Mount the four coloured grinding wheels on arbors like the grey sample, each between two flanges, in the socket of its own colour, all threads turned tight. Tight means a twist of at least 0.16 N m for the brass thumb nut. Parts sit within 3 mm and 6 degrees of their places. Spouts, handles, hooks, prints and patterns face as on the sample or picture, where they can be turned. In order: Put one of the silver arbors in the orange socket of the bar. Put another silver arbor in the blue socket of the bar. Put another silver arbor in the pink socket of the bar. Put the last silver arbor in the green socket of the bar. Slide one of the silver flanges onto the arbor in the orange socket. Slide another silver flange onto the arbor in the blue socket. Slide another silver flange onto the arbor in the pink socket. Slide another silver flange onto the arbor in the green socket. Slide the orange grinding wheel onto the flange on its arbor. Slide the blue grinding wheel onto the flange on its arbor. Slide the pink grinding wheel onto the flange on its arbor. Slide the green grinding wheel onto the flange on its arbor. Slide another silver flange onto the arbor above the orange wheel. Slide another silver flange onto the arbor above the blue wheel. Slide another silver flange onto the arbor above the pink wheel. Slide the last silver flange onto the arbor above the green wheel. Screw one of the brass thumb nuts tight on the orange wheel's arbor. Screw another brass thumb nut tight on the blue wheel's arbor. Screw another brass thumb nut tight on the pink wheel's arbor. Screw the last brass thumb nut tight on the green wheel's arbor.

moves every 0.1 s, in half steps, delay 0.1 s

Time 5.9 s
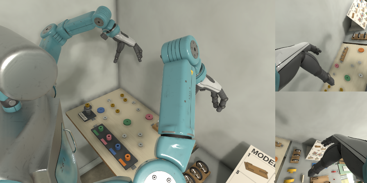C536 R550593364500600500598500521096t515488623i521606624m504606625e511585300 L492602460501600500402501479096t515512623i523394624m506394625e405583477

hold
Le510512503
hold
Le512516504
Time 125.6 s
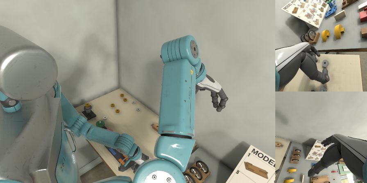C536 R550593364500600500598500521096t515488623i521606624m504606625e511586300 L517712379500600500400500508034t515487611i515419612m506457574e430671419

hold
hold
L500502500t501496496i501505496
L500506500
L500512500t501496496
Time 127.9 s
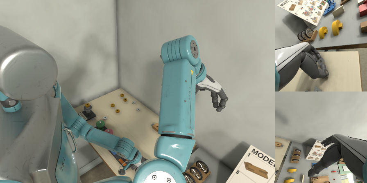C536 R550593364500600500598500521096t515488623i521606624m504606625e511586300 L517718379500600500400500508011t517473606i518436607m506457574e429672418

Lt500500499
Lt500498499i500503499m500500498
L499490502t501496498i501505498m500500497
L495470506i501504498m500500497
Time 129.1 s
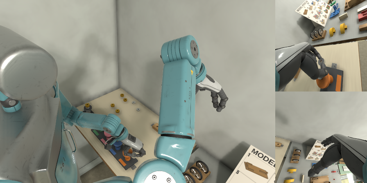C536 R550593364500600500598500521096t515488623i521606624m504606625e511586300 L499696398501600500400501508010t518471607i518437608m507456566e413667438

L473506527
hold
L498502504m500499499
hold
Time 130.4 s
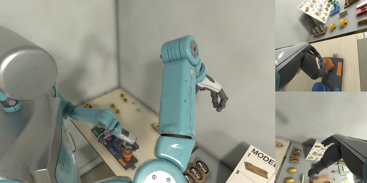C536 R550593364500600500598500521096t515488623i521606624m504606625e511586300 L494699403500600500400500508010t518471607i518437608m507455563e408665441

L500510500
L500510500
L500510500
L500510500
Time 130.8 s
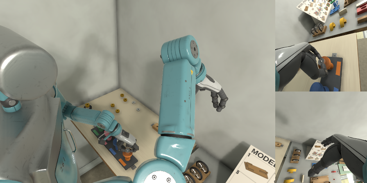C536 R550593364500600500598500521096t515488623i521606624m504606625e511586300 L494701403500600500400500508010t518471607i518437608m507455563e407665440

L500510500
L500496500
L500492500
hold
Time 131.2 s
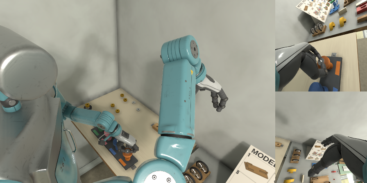C536 R550593364500600500598500521096t515488623i521606624m504606625e511586300 L494701403500600500400500508010t518471607i518437608m507455563e407665440

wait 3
L500502500
L500506500
L499508502
L500506500
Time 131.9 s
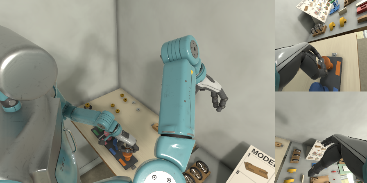C536 R550593364500600500598500521096t515488623i521606624m504606625e511586300 L494702403500600500400500508010t518471607i518437608m507455563e407665440

hold
hold
hold
Lt499498499i501504498
Lt500499500i500501500
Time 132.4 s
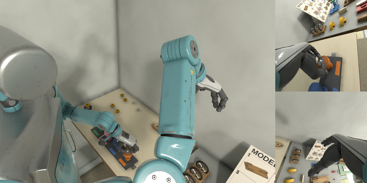C536 R550593364500600500598500521096t515488623i521606624m504606625e511586300 L494702403500600500400500508010t518471607i518437608m507455563e407665440

Lt500501500i500499500
L499498502t500502500i500498500
L500484504t500503501i500498500
L501468512500496500500t500504501i500497500
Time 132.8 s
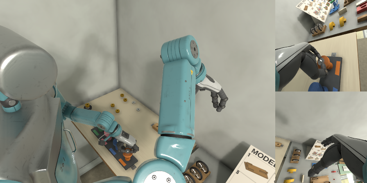C536 R550593364500600500598500521096t515488623i521606624m504606625e511586300 L494701403500600500400500508013t518473607i518435608m507455563e407665441

L502470530500486500500t499506499i499493499m500501504
L504482554500476500500t499504499i499494499m500501507
L505492574500468500500t499502499m500501508
L503496587500464500500i500499500m500500506
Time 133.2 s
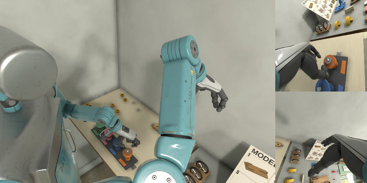C536 R550593364500600500598500521096t515488623i521606624m504606625e511586300 L495696411500600500400500496021t517478607i517429608m507457568e406664443

L503500591502462501500t500499500m500500504
L504500592502462501500m500500503
L505502590502462501500
L505504590500462500500
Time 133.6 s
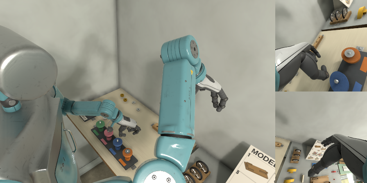C536 R550593364500600500598500521096t515488623i521606624m504606625e511586300 L496696430500600500405500469020t517478607i517428608m507457574e404662444

L504506589500462500500
L503506591502462501500
L504506592503460499500
L505506590501460498500
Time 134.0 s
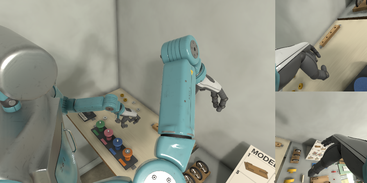C536 R550593364500600500598500521096t515488623i521606624m504606625e511586300 L497697449499600500417499444020t517478607i517428608m507457574e405662445

L505508590500462500500
L505508590502462501500
L503510591502462501500e529496510
L504510589502462501500
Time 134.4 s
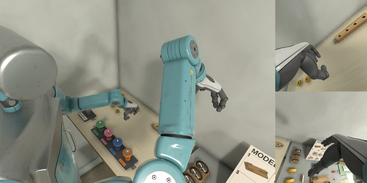C536 R550593364500600500598500521096t515488623i521606624m504606625e511586300 L498699468500600499436499423020t517478607i517428608m507457574e410662445

L504510592502462501500
L505512590501462498500
L505514590501462498500
L504516589502462501500
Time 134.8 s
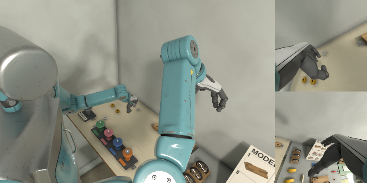C536 R550593364500600500598500521096t515488623i521606624m504606625e511586300 L499702488500600499459499409020t517478607i517428608m507457574e419661447

L504518589502462501500
L505520590503462499500
L504524588501462498500
L505528583500464500500
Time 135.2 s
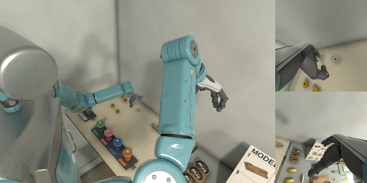C536 R550593364500600500598500521096t515488623i521606624m504606625e511586300 L500706506500600499486499401020t517478607i517428608m507457574e432657449

L505530565502474501500
L503530542502482501500
L501520521
L501508507503498499500
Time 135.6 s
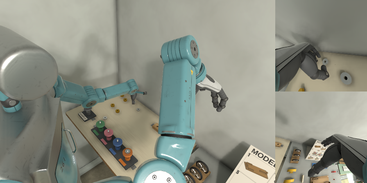C536 R550593364500600500598500521096t515488623i521606624m504606625e511586300 L500712518500600498504498400020t517478607i517428608m507457574e443650451

hold
hold
hold
L500510500
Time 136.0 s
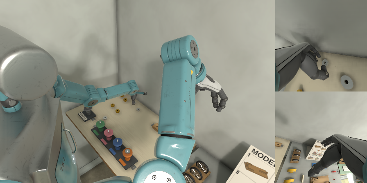C536 R550593364500600500598500521096t515488623i521606624m504606625e511586300 L500712519500600500504500400020t517478607i517428608m507457574e443650451

L500520500
L500524500
L502522501
L500516500
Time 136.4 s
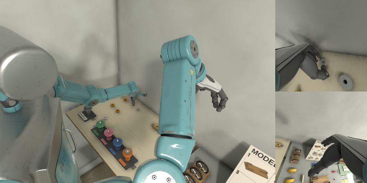C536 R550593364500600500598500521096t515488623i521606624m504606625e511586300 L500716519500600500504500400020t517478607i517428608m507457574e445650450

L500510500
L500506500
hold
hold
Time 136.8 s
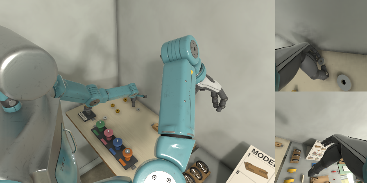C536 R550593364500600500598500521096t515488623i521606624m504606625e511586300 L500718519500600500504500400020t517478607i517428607m507457574e446649450

Lt500498499i500503500
L500502500500498500500t500495499i500505500
Lt500496500
L500502500500500500500t501497500i501504500
Li501504500
Lt500498500i500504501
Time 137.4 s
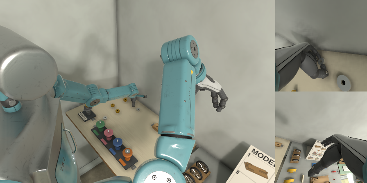C536 R550593364500600500598500521096t515488623i521606624m504606625e511586300 L500718519500600500504500400013t517473606i518434607m507457574e446649450

Lt500498500i500504501
L499498497t500501500i499500500
L498486490499502502500t500498499i500502499m500500498
L497470480500506500500t500496498i501504497m500500497
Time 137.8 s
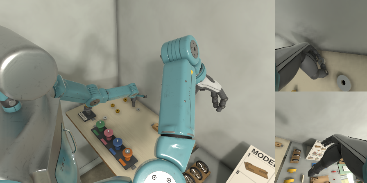C536 R550593364500600500598500521096t515488623i521606624m504606625e511586300 L500718518500600500504500400012t517473606i518436608m507457574e445650450

L491458457500512500500m500500497
L484458431500518500500t501495498i501506498m500500497e418544489
L482462412500524500500m500500497
L480466402498526499500m500500497
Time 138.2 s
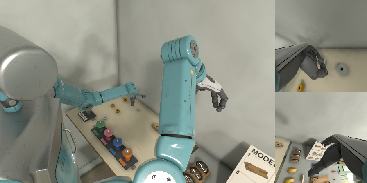C536 R550593364500600500598500521096t515488623i521606624m504606625e511585300 L498709508500600501494500400010t518471606i518436607m507457570e429659448

L480470398497526501500t500495498m500500497
L480474398499526502500m500500497
L480478398499528502500
L480480398497528501500m500500497e446512483
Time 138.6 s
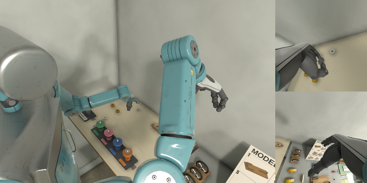C536 R550593364500600500598500521096t515488623i521606624m504606625e511586300 L494703487500600501475500403010t518471606i518436607m507457566e415664443

L480480398497526501500e449508485
L480482398500526500500
L480484398500528500500m500499499
L480484398499528502500
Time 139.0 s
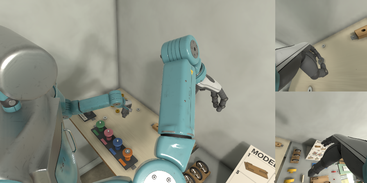C536 R550593364500600500598500521096t515488623i521606624m504606625e511586300 L489699466500600501457500410010t518471607i518436607m507457564e405666439

L480486398497526501500
L480488398497526501500
L480488398500528500500e474502485
L479490397500528500500e479502485
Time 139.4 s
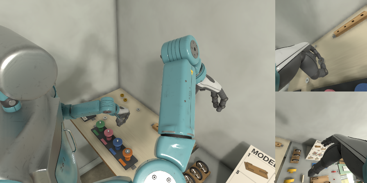C536 R550593364500600500598500521096t515488623i521606624m504606625e511585300 L485696444500600500440500420010t518471607i518436607m507456563e399667435

L480494400500526500500e482504482
L482498408497524501500
L486506427497518501500
L490510450500512500500
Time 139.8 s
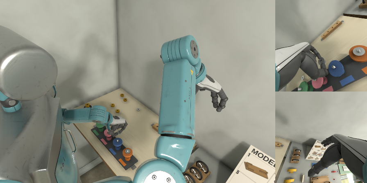C536 R550593364500600500598500521096t515488623i521606624m504606625e511585300 L481695424500600500427500432010t518471607i518436607m507456563e396668431

L496508473500508500500
hold
hold
hold
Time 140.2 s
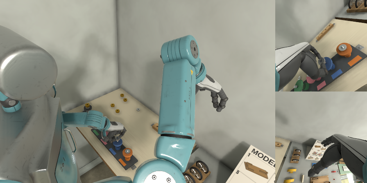C536 R550593364500600500598500521096t515488623i521606624m504606625e511585300 L480696419500600500423500436010t518471607i518436607m507456563e395668430

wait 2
L501502503
L501504503
L499508502
L499510502
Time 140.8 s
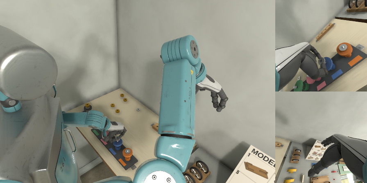C536 R550593364500600500598500521096t515488623i521606624m504606625e511586300 L480697420500600500424500436010t518471607i518436607m507456563e395668430

L500510500
L500510500
L500510500
L500510500
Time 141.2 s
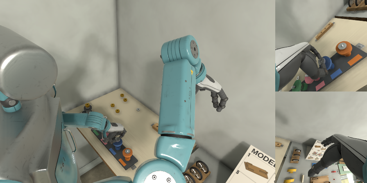C536 R550593364500600500598500521096t515488623i521606624m504606625e511586300 L480699420500600500424500436010t518471607i518436607m507456563e394668429

L500510500
L500510500
L500510500
hold
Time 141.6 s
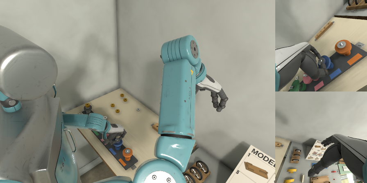C536 R550593364500600500598500521096t515488623i521606624m504606625e511586300 L480701420500600500424500436010t518471607i518436607m507456563e394668429

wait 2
Lt500498499i501503499
L500502500500498500500t500501500i500501500
Li500499500
L500496500500500500500t500502500i500498500
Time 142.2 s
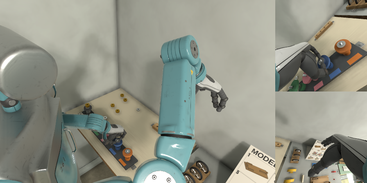C536 R550593364500600500598500521096t515488623i521606624m504606625e511585300 L480702420500600500424500435011t518472607i518436608m507456563e393668429

L499480502t500502500i500497500
L503464508500502500500t500503501i500497500
L512464529500506500500t499505500i499495500m500501504
L520472553500510500500m500501507e515482550
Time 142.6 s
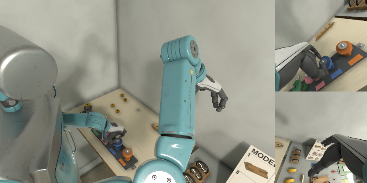C536 R550593364500600500598500521096t515488623i521606624m504606625e511586300 L480697421500600500423500436015t518475607i518432608m507456563e395668431

L528486577500514500500m500501507
L531498592500518500500m500500506
L535506599500518500500m500500504
L535510599500518500500
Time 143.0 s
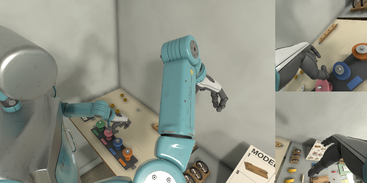C536 R550593364500600500598500521096t515488623i521606624m504606625e511586300 L486695437499600500417499445020t517478607i517429608m507457572e397661445

L534512601500518500500m500499502
L535516599501518498500
L533518598501518498500
L533522598500518500500
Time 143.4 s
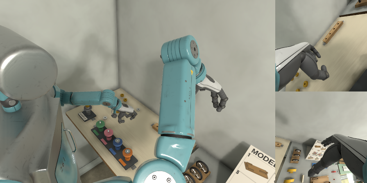C536 R550593364500600500598500521096t515488623i521606624m504606625e511586300 L494698458499600500410499456020t517478607i517429608m507456574e400653455

L534522596500518500500
L534524596500518500500
L532526595501518498500
L532528595501518498500
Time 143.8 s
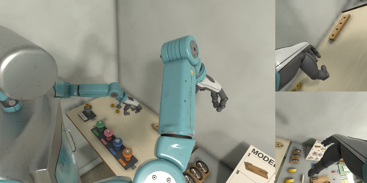C536 R550593364500600500598500521096t515488623i521606624m504606625e511586300 L501703478499600500405499469020t517478607i517429608m507456574e408647462

L532532591501516498500
L529534584500514500500
L521534565500512500500
L514530543500508500500
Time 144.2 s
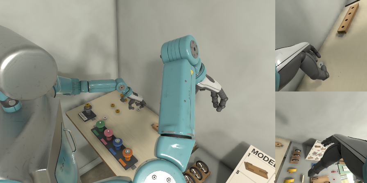C536 R550593364500600500598500521096t515488623i521606624m504606625e511586300 L507709496500600499402499479020t517478607i517429608m507456574e422645463

L505518521502504501500
hold
L499502502
hold
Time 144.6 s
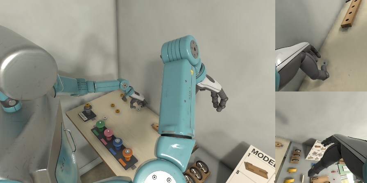C536 R550593364500600500598500521096t515488623i521606624m504606625e511585300 L509712500499600500402499482020t517478607i517429608m507456574e426645462

L500500500
L498506499
L498516499
L500522500
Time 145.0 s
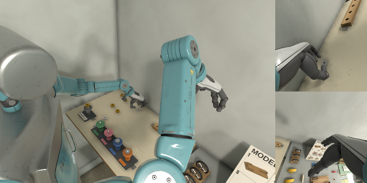C536 R550593364500600500598500521096t515488623i521606624m504606625e511585300 L508714500499600500402499482020t517478607i517429608m507456574e427646462

L500522500
L500518500
L500514500
L500510500
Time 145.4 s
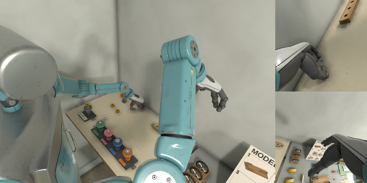C536 R550593364500600500598500521096t515488623i521606624m504606625e511586300 L509718500499600500402499482020t517478607i517429608m507456574e429647460

hold
Li500499500
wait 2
L500502500500500500500t500495500i500504501
hold
